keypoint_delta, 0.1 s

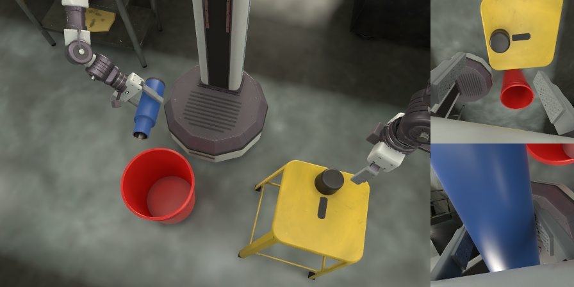R -248 987 547, 66 71 -24, -74 66 -10, 73. L 346 682 226, 0 100 0, -59 0 -81, 104. Camera 1604, -2 93 37, 100 2 0

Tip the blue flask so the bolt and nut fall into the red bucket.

R500527500492507499507494501 L500528499500500501500500501
